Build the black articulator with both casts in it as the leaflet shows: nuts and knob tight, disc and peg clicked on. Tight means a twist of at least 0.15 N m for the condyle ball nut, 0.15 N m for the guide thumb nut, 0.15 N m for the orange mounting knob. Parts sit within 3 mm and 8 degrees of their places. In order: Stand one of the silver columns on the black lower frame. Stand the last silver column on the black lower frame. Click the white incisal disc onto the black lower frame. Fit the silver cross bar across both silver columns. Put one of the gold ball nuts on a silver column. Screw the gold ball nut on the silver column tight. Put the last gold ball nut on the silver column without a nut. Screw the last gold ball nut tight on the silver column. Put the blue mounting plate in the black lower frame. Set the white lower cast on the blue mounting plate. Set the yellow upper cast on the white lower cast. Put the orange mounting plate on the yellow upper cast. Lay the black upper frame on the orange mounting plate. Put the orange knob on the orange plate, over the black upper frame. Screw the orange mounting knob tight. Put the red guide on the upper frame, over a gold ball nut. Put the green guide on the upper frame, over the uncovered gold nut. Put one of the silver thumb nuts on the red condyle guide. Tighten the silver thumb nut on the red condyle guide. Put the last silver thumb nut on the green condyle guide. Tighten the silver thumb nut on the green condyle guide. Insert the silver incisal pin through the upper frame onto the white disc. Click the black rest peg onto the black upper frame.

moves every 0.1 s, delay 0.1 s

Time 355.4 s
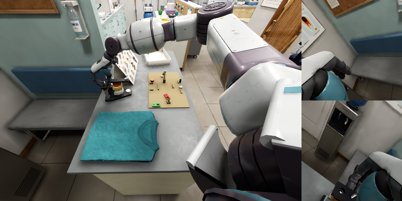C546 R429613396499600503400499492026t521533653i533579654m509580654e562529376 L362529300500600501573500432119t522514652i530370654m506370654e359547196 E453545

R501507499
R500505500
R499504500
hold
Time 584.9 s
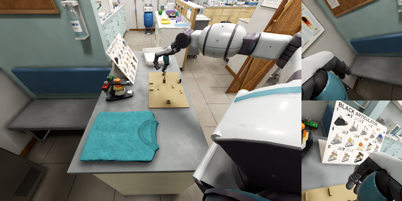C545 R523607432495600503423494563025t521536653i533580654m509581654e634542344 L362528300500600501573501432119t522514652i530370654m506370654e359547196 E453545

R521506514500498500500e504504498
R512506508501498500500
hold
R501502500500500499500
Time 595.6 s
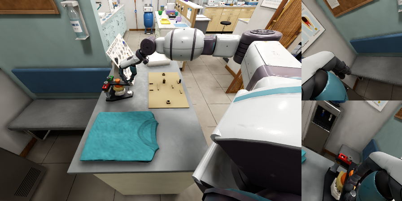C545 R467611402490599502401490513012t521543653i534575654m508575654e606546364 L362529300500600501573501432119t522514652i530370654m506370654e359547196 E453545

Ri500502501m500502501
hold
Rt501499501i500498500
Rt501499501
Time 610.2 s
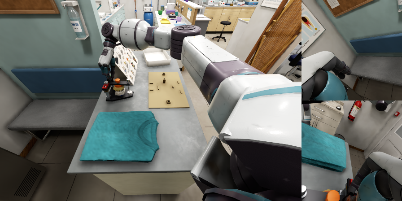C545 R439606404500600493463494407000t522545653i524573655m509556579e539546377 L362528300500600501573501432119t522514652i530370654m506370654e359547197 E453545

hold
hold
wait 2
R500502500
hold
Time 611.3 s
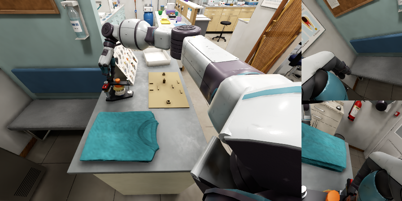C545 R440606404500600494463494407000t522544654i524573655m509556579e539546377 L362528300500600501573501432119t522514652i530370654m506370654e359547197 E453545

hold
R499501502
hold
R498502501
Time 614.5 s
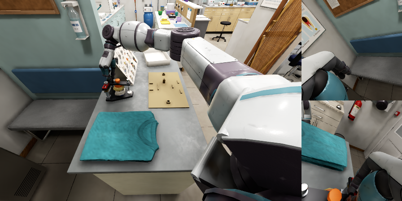C545 R439609405500600494462494408000t521545653i526572655m509556579e539548378 L362528300500600501573501432119t522514652i530370654m506370654e359547197 E453545

R499501501
hold
R500502500
L500500500
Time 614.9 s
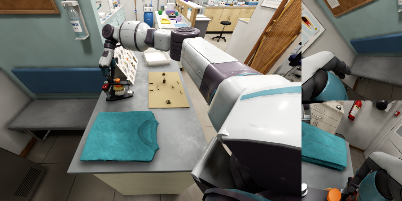C545 R439608404500600493462494408000t521545653i527572655m509556578e539547377 L362528300500600501573501432119t522514652i530370654m506370654e359547197 E453545

hold
R500501501
hold
hold
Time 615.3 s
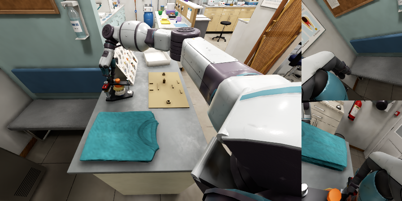C545 R439608404500600494462494408000t520545653i527572655m509556578e539547377 L362528300500600501573501432119t522514652i530370654m506370654e359547197 E453545

R499501500
hold
R500500500
hold
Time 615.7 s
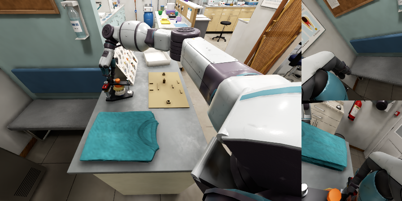C545 R439608404500600493462494408000t520545653i527572655m509556578e539548377 L362528300500600501573501432119t522514652i530370654m506370654e359547197 E453545

hold
hold
Rt503518494i500483493
R500502500t501503499i500497499
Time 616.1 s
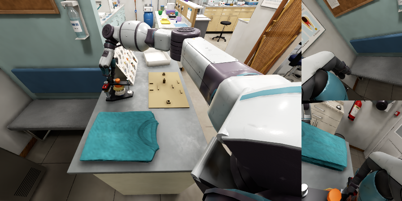C545 R440608404500600493462494408000t520546653i527572655m509556578e539547377 L362528300500600501573501432119t522514652i530370654m506370654e359547197 E453545

R499502500t500499500i501500500
R499502500i501500500
Rt501500500i500501500
Rt501500500
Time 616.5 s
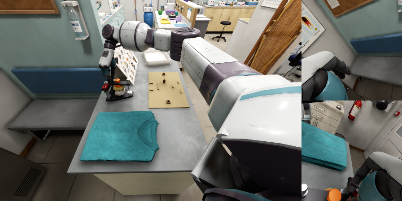C545 R439608404500600493463494407001t519543653i527573655m509556578e539548377 L362528300500600501573501432119t522514652i530370654m506370654e359547197 E453545

Rt500496500i500504500
Rt501491499i498508499m500499506
Ri497507499m500500507
Rt501496500i497503500m500500507
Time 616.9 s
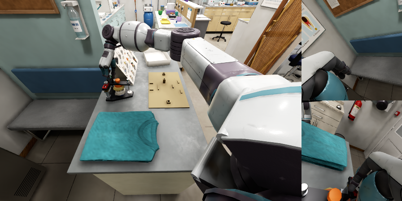C545 R439609404500600493463494407009t520538653i526579655m509555582e539548377 L362528300500600501573501432119t522514652i530370654m506370654e359547197 E453545

Ri499499500m500500507
Rt501501500i499498500m500499506
Rt501501500m500499505
Rm500500502
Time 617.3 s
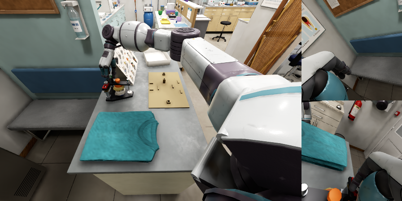C545 R439609404500600493463494407011t521536653i523580655m509555591e539548377 L362528300500600501573501432119t522514652i530370654m506370654e359547197 E453545

Rm500500502
hold
R500495500t500497500i500504500
R500484500500499500500
R499472500501496500500
R498467500501491500500
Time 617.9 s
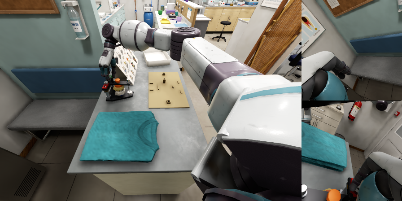C546 R439606404500600493463494407014t521534653i523583655m509554593e539547377 L362528300500600501573500432119t522514652i530370654m506370654e359547197 E453545

R493468500502486500500e478483497
R486472501502483500500e466482495
R479475502503483500500
R474481503503483499500
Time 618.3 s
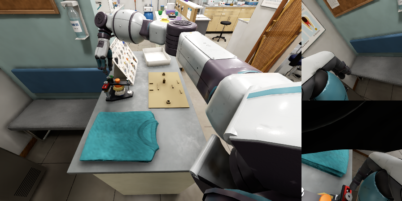C545 R437593405499600496479496402016t521533653i523584655m509554593e531541376 L362528300500600501573501432119t522514652i530370654m506370654e359547197 E453545

R473486503503484500500
R475490503502487500500
R482493502502491500500
R491497501501495499500
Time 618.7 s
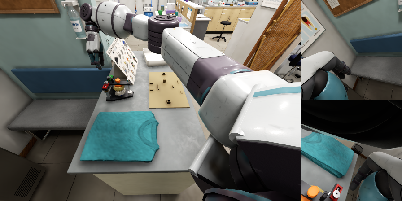C545 R427587406499600499500499400016t521533653i523584655m509554593e513537372 L362528300500600501573500432119t522514652i530370654m506370654e359547197 E453545

R498499500501498499500
hold
R500500500
hold
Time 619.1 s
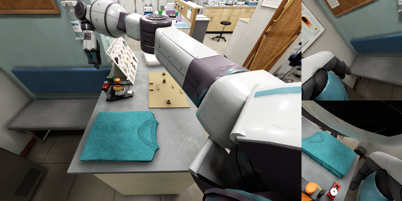C545 R425586406500600500505500400016t521533653i523584655m509554593e508536370 L362528300500600501573501432119t522514652i530370654m506370654e359547197 E453545

hold
R499501500
R498501500
hold
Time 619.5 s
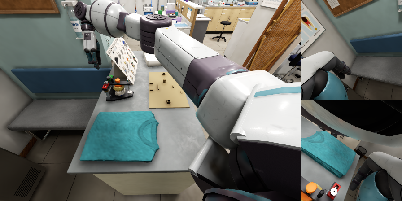C545 R425586406500600500505500400016t521533653i523584655m509554593e508536370 L362528300500600501573501432119t522514652i530370654m506370654e359547197 E453545

hold
hold
hold
hold
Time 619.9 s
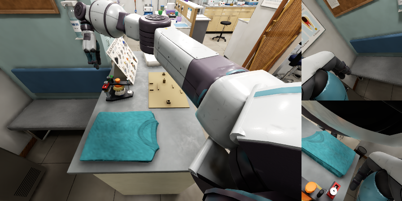C545 R424586406500600500505500400016t521533653i523584655m509554593e507536370 L362528300500600501573501432119t522514652i530370654m506370654e359547197 E453545

hold
hold
hold
hold
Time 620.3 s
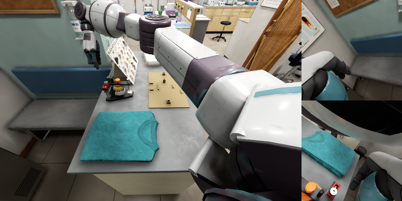C545 R424586406500600500505500400016t521533653i523584655m509554593e507536370 L362528300500600501573501432119t522514652i530370654m506370654e359547197 E453545

hold
hold
hold
hold
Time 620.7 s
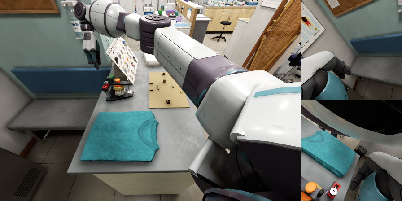C545 R424586406500600500505500400016t521533653i523584655m509554593e507536370 L362528300500600501573501432119t522514652i530370654m506370654e359547197 E453545

done
